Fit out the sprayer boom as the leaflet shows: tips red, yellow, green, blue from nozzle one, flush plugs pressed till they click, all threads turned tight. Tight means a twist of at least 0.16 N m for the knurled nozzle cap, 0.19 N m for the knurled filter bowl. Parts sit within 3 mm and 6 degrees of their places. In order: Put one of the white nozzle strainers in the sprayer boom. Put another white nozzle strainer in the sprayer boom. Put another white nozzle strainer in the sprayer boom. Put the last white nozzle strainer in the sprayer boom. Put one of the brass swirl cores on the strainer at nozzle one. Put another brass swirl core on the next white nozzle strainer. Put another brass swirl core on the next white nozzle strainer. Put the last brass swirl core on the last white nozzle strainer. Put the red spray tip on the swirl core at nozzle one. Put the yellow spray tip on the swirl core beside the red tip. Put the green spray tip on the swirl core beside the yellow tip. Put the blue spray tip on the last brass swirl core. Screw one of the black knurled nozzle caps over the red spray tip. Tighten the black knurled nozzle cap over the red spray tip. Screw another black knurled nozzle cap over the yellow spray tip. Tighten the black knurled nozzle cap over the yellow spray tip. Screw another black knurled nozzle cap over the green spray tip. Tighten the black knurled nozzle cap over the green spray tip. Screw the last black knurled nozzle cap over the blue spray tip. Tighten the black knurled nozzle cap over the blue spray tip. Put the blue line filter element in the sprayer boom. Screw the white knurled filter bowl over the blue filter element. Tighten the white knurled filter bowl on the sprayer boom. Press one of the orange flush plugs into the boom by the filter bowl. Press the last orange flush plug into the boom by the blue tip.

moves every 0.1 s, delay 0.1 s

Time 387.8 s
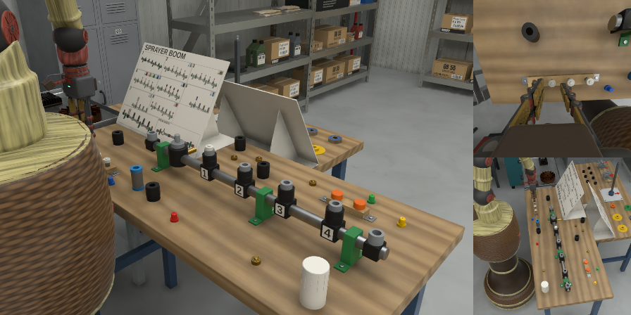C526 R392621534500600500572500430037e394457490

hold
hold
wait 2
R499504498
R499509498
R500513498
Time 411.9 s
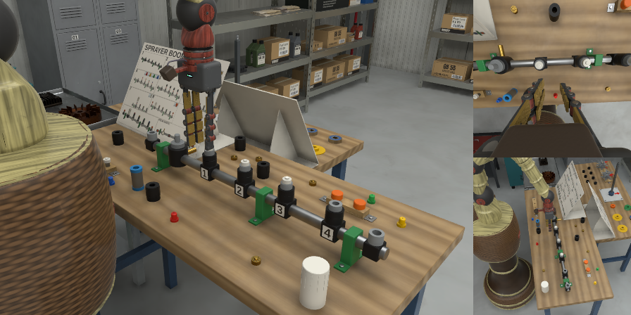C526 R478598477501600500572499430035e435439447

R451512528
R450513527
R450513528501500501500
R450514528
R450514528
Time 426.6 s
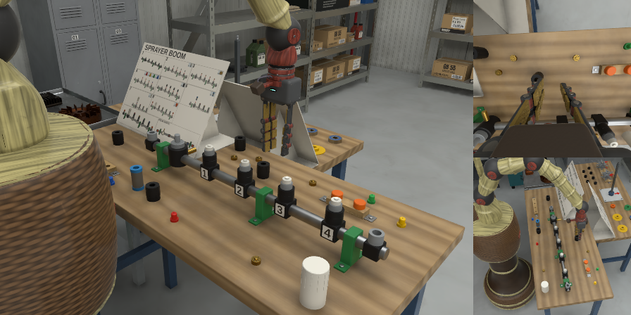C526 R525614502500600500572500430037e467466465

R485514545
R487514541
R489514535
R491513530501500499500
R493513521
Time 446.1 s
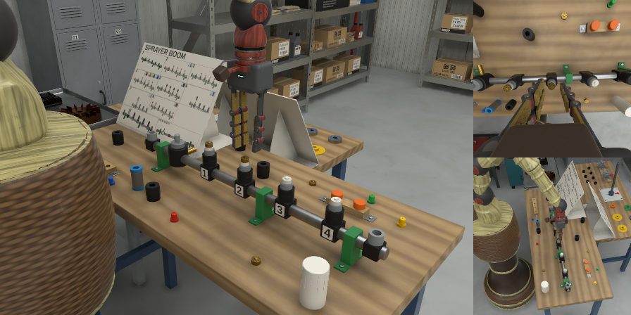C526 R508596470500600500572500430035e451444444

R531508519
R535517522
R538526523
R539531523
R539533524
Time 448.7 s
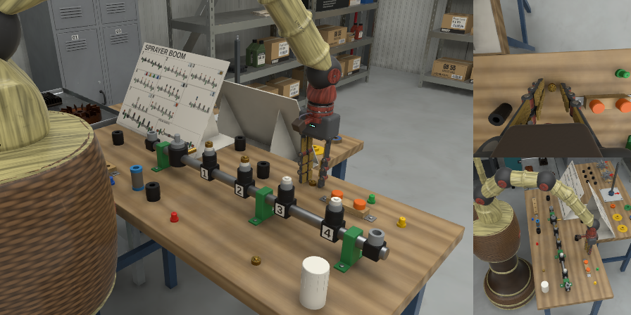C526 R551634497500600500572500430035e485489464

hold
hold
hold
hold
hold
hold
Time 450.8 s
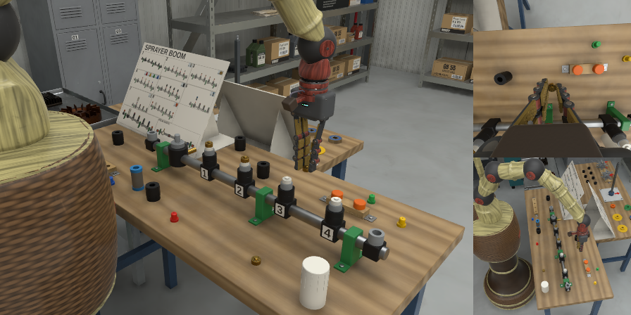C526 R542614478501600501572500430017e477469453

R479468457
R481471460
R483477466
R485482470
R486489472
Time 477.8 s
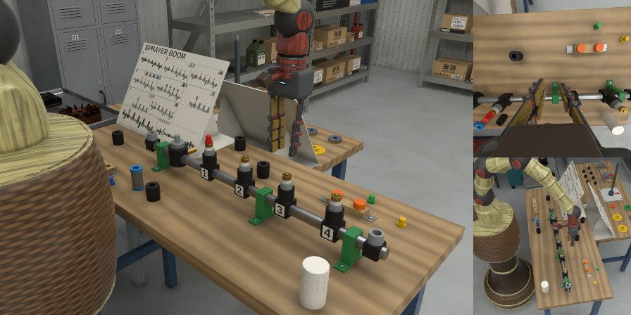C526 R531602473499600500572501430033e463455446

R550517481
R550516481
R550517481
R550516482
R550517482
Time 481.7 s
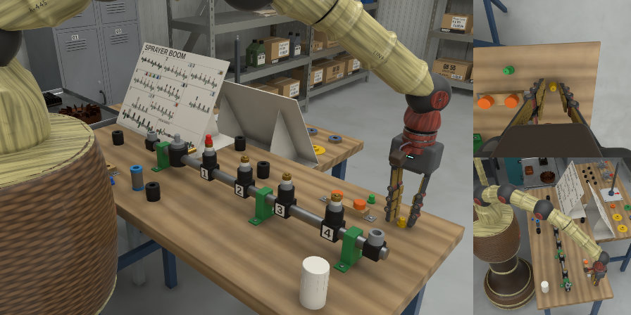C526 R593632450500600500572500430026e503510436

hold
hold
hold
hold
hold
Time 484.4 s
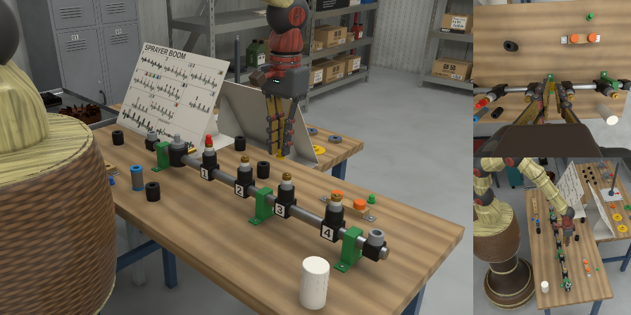C526 R522597465501600500572499430011e457449441

R467492506
R470495506
R477501504
R486505502
R493508500
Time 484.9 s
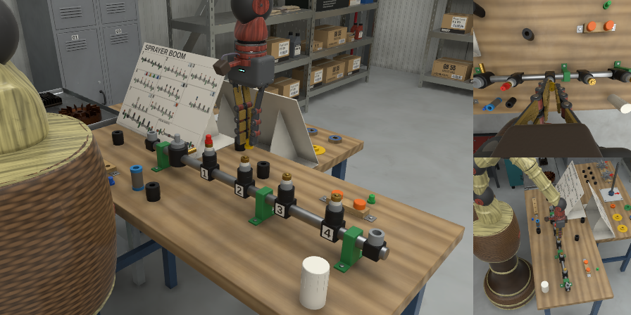C526 R507594468500600500572500431011e446443441

R498506500
hold
hold
hold
R499499499
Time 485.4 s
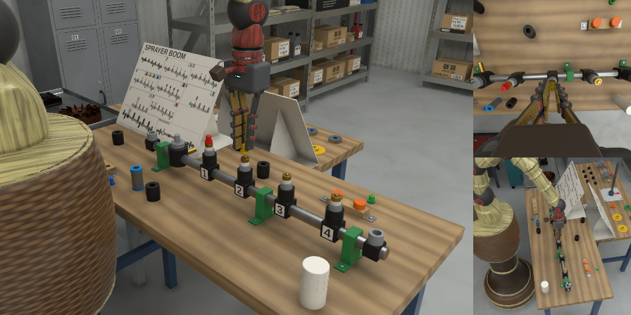C526 R505596469500600500572500430011e447445442

hold
hold
R500499499
R501499498
hold
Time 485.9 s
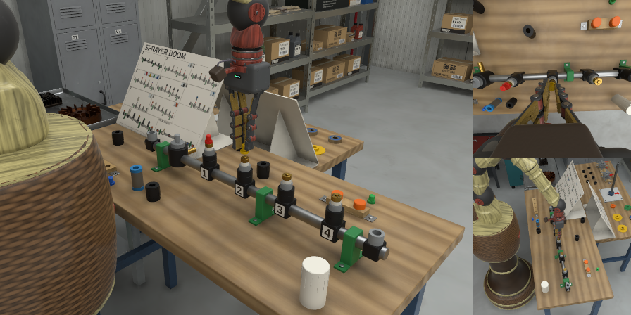C526 R505597469500600500572500430011e447445442

R500499499
hold
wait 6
R499498499
Re498503499
hold
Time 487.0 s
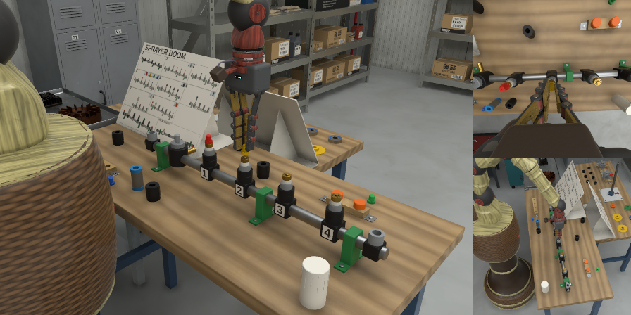C526 R505597469500600500572500430011e448445442

hold
hold
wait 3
R499500499
R498501499
R498503499
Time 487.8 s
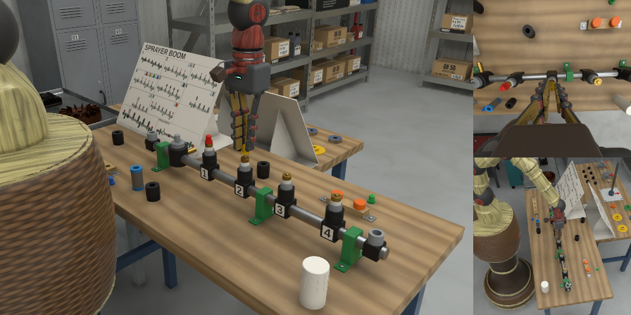C526 R505597469500600500572500430011e447445442

R499503500
R500502499
R500502499
R499502499
hold
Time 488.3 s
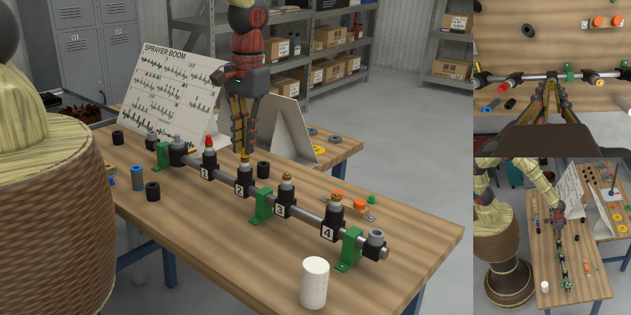C526 R505599468500600500572500430011e448446443

hold
R500499499
hold
hold
R499498499500500500518
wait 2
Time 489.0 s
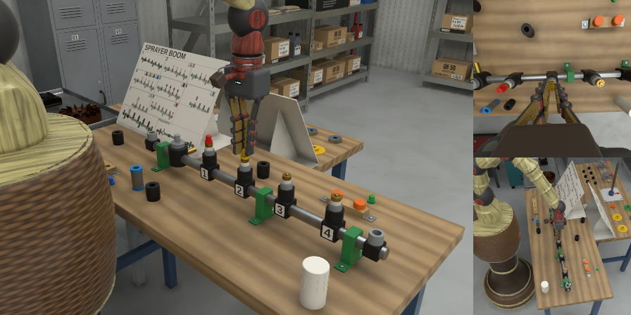C526 R505600468500600500572500430011e449447443

hold
hold
hold
hold
hold
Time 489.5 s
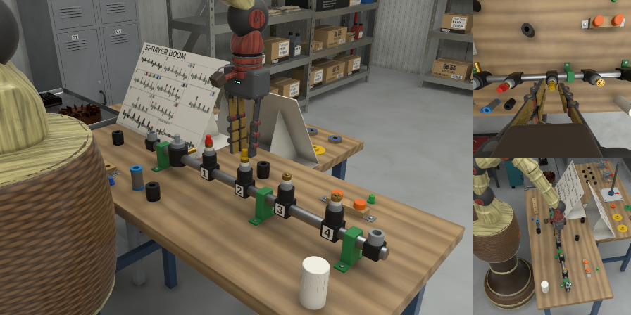C526 R505600468500600500572500431029e449447443

R499492500
R500484500500500500504
R505480500
R509483499
R516488500
R523493501
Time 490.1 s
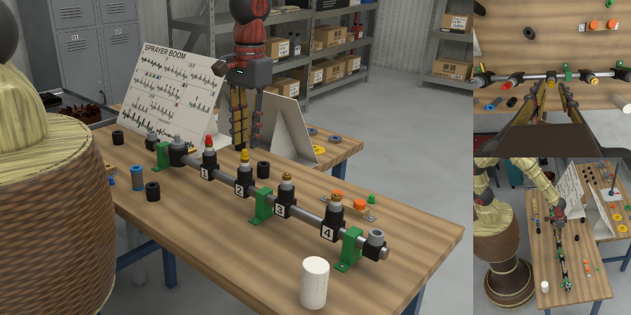C526 R507593469500600500572500431029e446444441

R531498501
R538503502
R544510503
R547517503
R550522502
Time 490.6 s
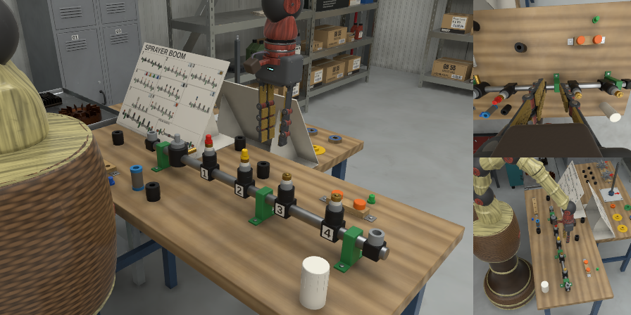C526 R524594470499600500572501431033e457450443

R550524503
R549525503
R549524503
R549524503
R550525503
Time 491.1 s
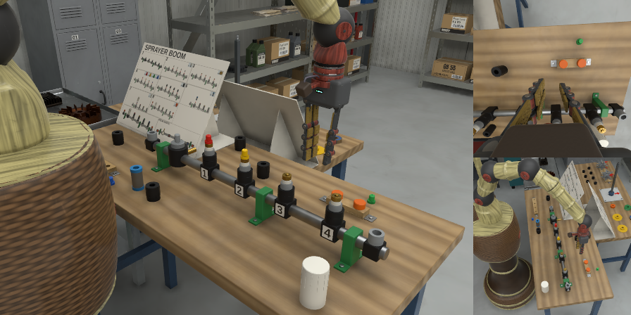C526 R550606472498600500572501430033e477468447

R549525503
R548524503
R542521503
R536519503
R525516502
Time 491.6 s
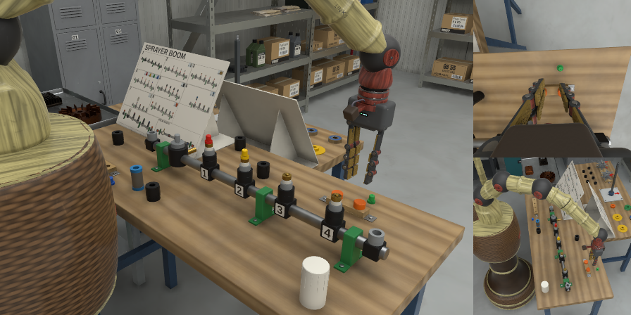C526 R575619473498600500572501431033e493491448

R515513502
R506508501
R501505500
R500501500
hold
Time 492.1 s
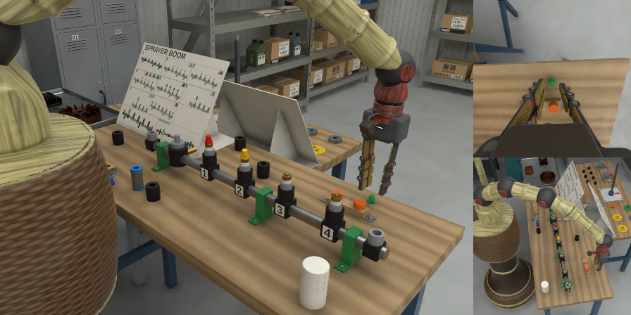C526 R583626474499600500572501431033e497502449

hold
hold
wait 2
R497498501
hold
hold
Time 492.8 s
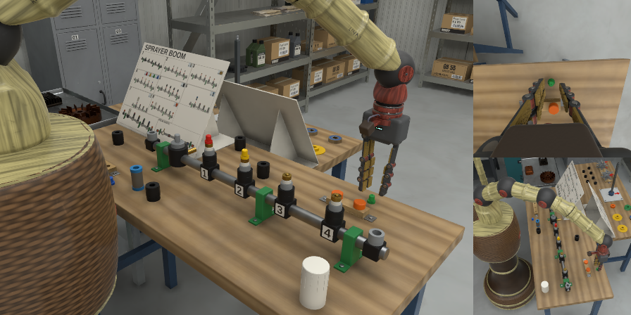C526 R583627474500600500572500431033e497502449

hold
R498502501
R498507503
R497510503
R498510502
R498507500
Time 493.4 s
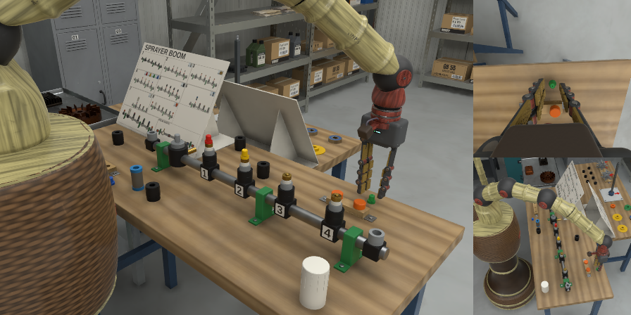C526 R583630475499600500572500431033e498504450

R498504500
hold
R498499500
R498498500500500499467
hold
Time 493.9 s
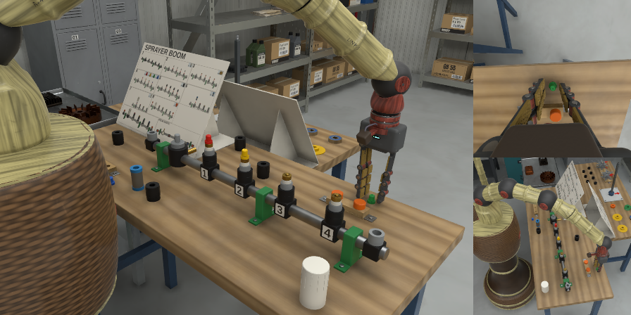C526 R583632475500600500572500431033e498506450

hold
hold
hold
hold
hold
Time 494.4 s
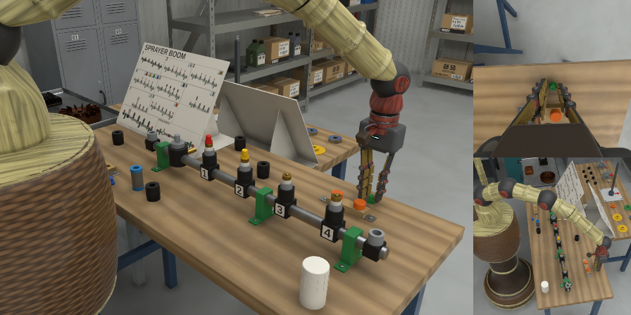C526 R583632475500600500572500431018e498506450

hold
hold
hold
hold
hold
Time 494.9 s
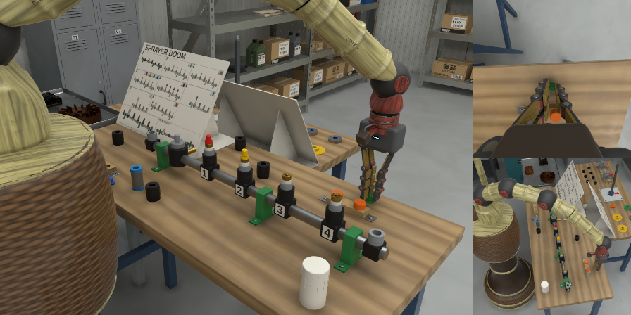C526 R583632475500600500572500431011e498506450

R498491500
R497484499
R492475496
R484472493
R479471490
R475473488
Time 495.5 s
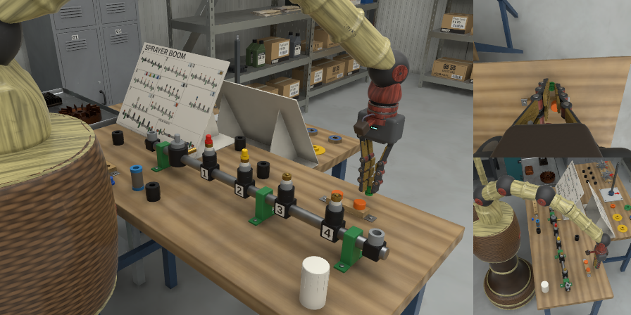C526 R580625474501600500572499431011e495497449

R469474485
R462473483
R458471480
R457470479
R456471479
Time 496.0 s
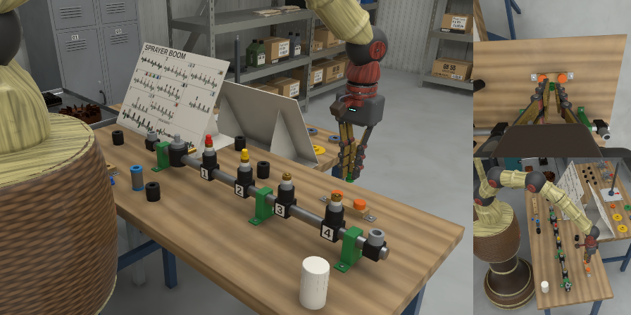C526 R563612466501600500572499430011e484476444

R456471480
R457473480
R460473480
R463478482
R468482485
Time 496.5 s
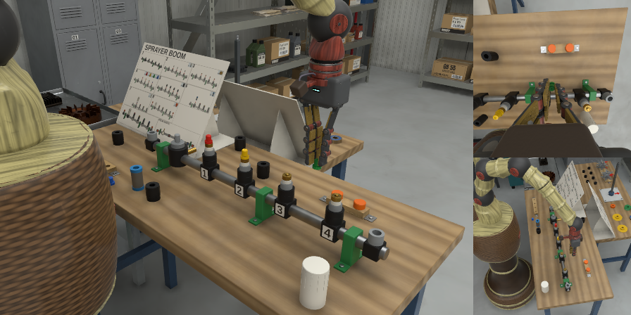C526 R542598455501600500572499430011e468456437

R470489486
R474493487
R480499490500500501500
R487504494
R493507498
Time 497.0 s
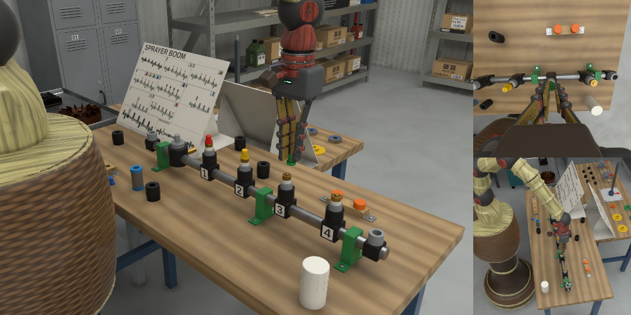C526 R528594448501600500572500430011e458448433

R498506500
R499502500
hold
hold
hold
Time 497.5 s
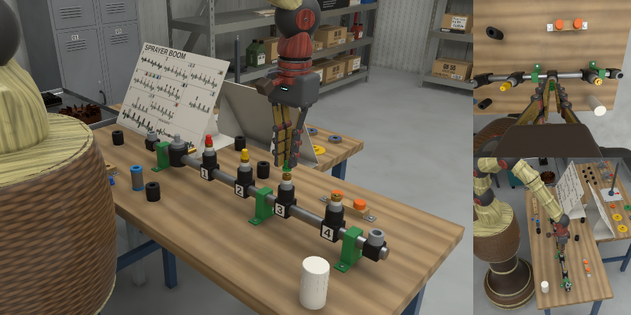C526 R527597448500600500572500431011e458449433

hold
hold
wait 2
R499500500
R499502501
R499503501
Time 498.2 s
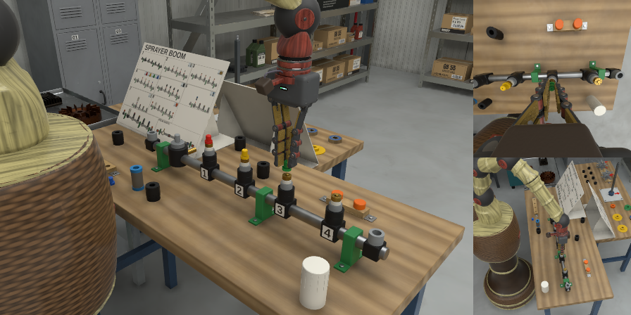C526 R527596448500600500572500431011e459449433

R499503500
R499502500
R499502500
R499501500
R498501499
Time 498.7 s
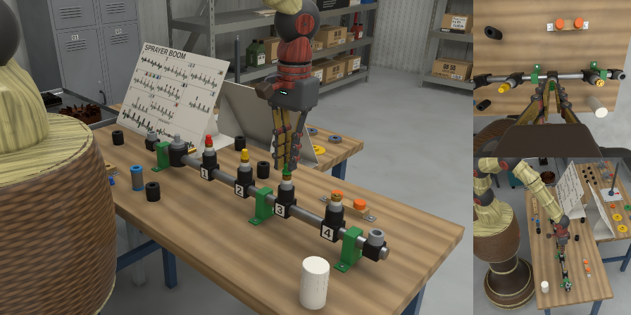C526 R527599448500600500572500431011e460451433

hold
hold
hold
R499499500500500500518
hold
hold
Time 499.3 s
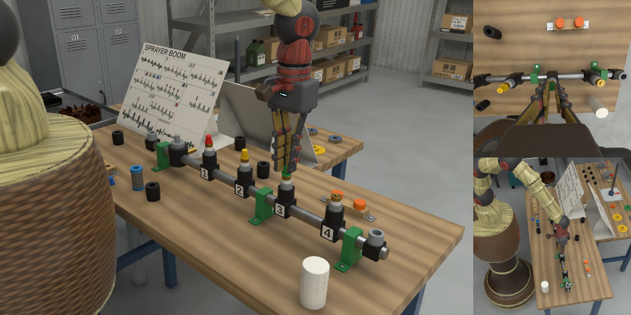C526 R527599448500600500572500431011e460451433

R499498500
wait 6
R499499500
hold
hold
hold
R499491500
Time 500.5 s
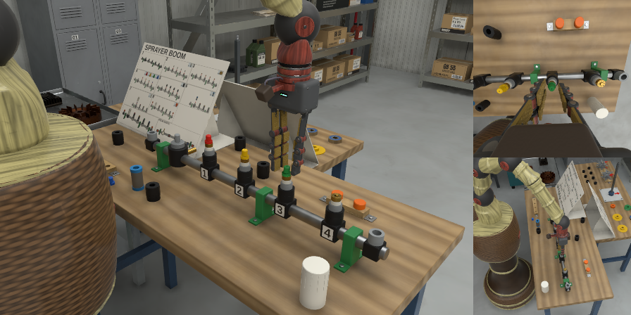C526 R527600448500600500572500431029e460451433

R498484500500500500504
R495480502
R489482504
R482487508
R474492511
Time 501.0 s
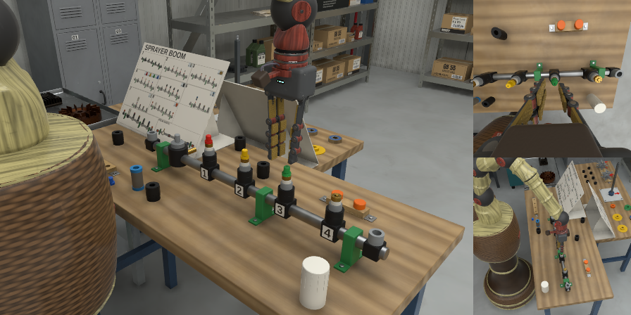C526 R525593449500600500572500431029e456447433

R465495515
R457496519
R451498521
R448500522
R448503522
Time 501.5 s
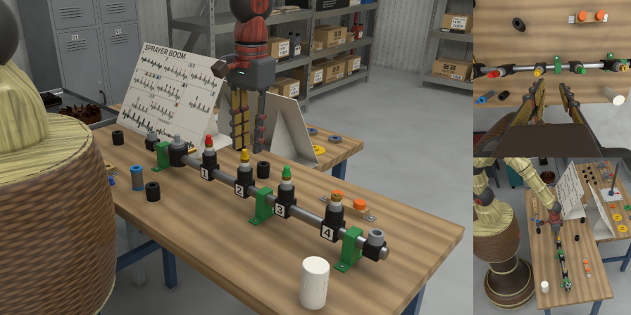C526 R504592458500600500572500430033e444442435

R448506522
R449511522
R450513522
R449515521
R449514521
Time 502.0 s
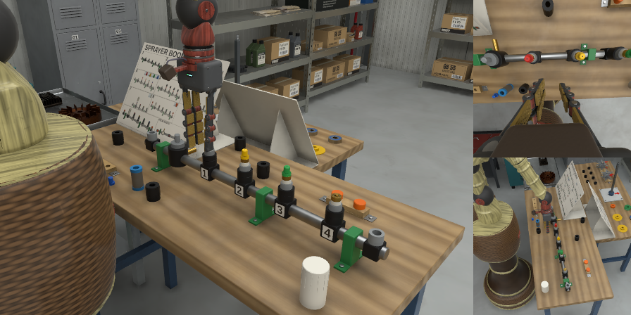C526 R478597470501600499572499430033e432439440

R449515521
R450514521
R450515521
R450515521
R450515521501500501500
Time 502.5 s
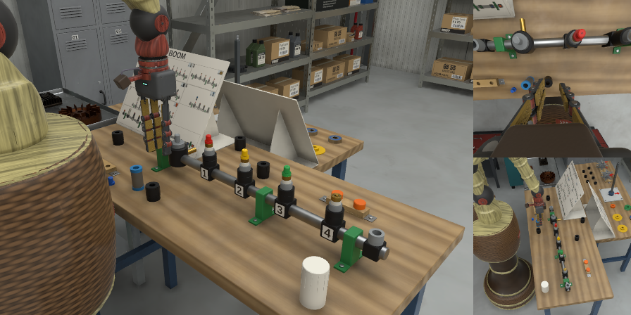C526 R453605481501600499572499430033e425441448

R450515521
R451515521
R454515519
R462516516
R470517512
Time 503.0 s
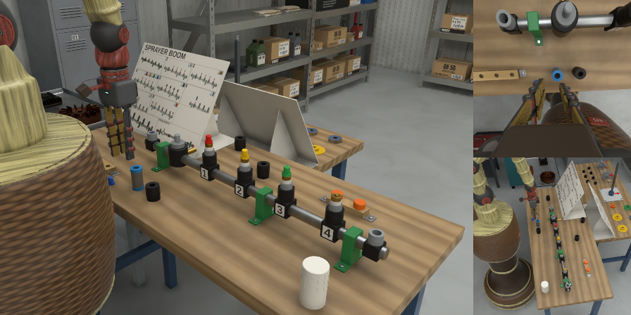C526 R431612491501600499572499430033e416445460

R476519510501500501500
R479521508
R484520506
R490518504
R495513501
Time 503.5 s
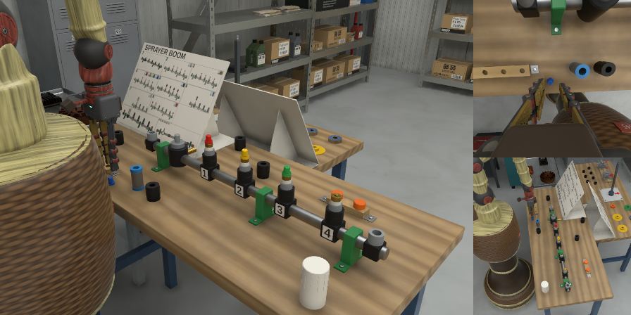C526 R418624497501600500572499431033e411453472

R498507500
R500502498
R500500499
hold
hold
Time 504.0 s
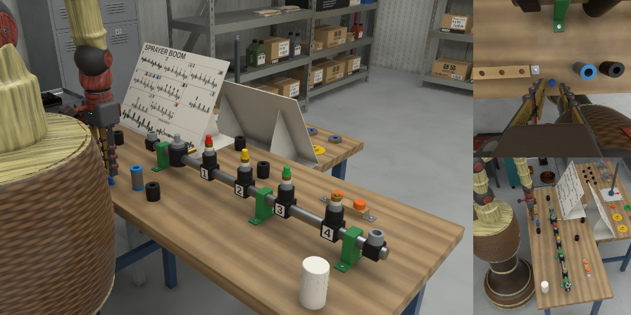C526 R417627497500600500572500431033e412456475

hold
hold
R501498498
hold
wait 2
R500504498
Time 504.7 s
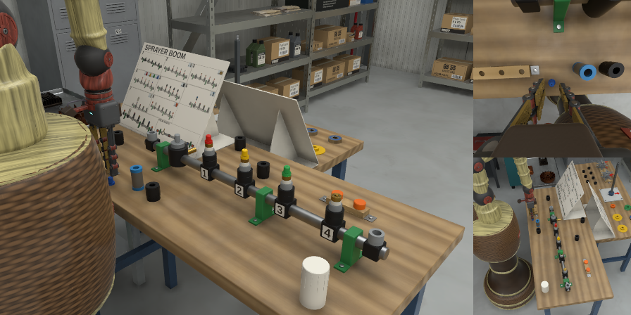C526 R418627497500600500572500430033e412456475

R500509498
R500511498
R500510500
R500507498
R500504498
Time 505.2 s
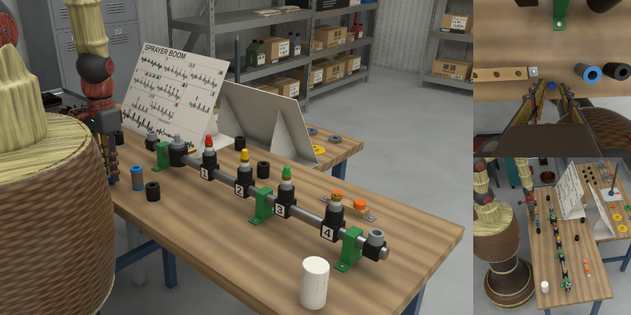C526 R418632497500600500572500431033e413460478

R500501499
hold
hold
R500499499500500500467
hold
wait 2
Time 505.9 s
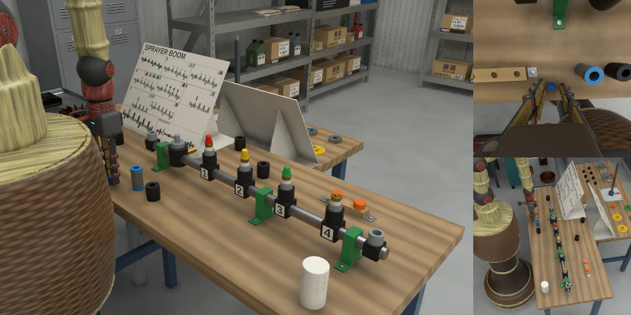C526 R418633497500600500572500431033e413462479

hold
hold
hold
hold
hold
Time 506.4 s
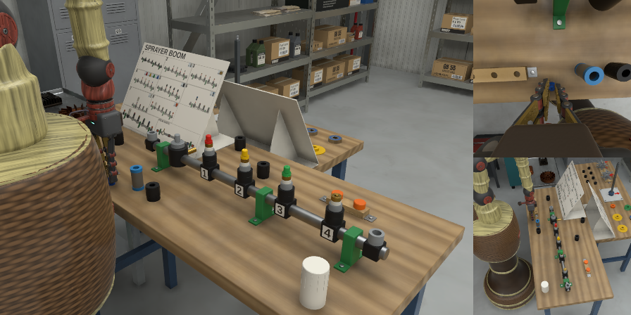C526 R418633497500600500572500431011e413461479

hold
hold
hold
R500490499
R500481499
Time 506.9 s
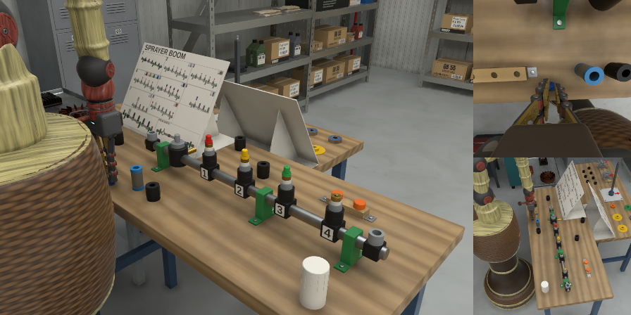C526 R418633497500600500572500431011e413461479

R502469498
R503463495
R507462495
R510468493
R516475491
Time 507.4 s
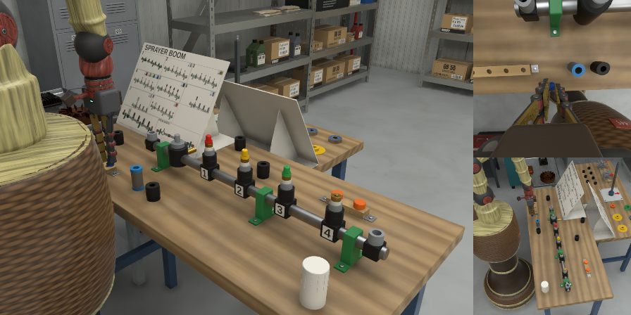C526 R420617496500600501572501431011e411450468

R522481489
R531485483
R540486478
R547487473
R550487471
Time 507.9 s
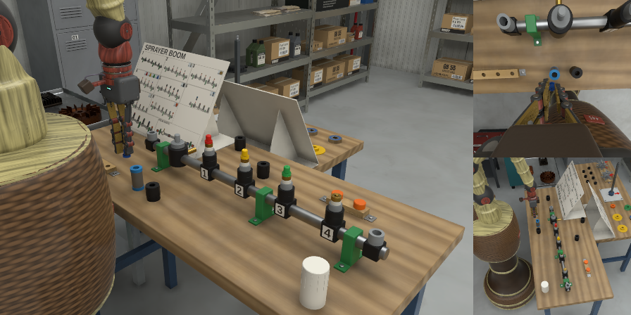C526 R435609488499600501572501431011e416443457

R551487471
R551487472
R552488472
R552487471
R552487471
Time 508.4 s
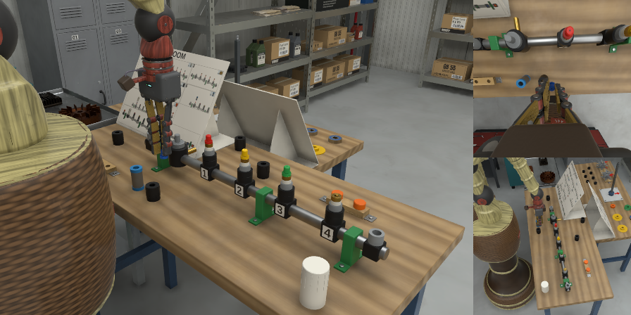C526 R461603474499600501572501431011e426440446

R552487471499500499500
R552488471
R551488471
R552487471
R552487471
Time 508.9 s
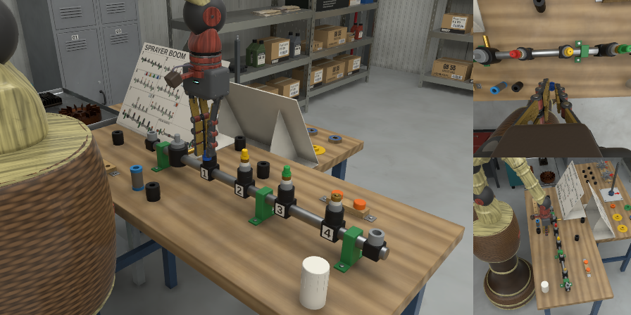C526 R484597462499600501572501431011e436439438

R552487471
R551488472
R552488472
R552490472
R552493471
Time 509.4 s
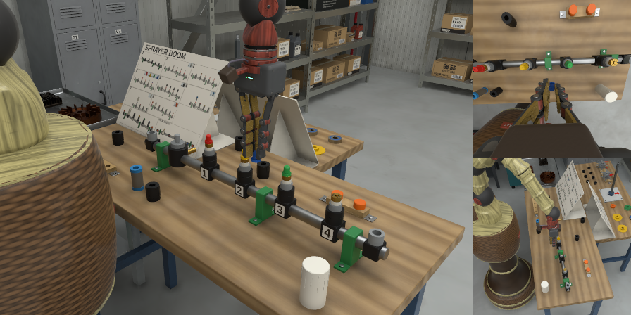C526 R513591446499600501572501430011e447441431

R551497471
R551502472
R549505473
R543507476
R536507481
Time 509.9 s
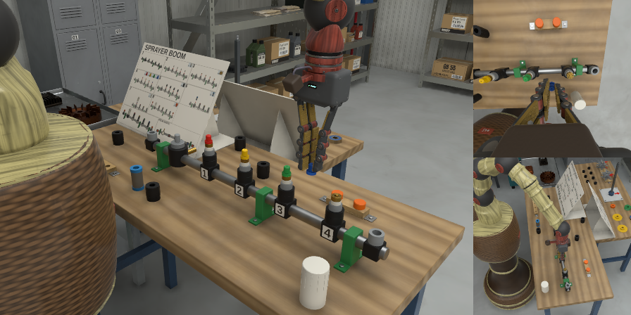C526 R539591432499600500572501431011e463449426

R524508487
R514508492
R505508497
R501506499
hold
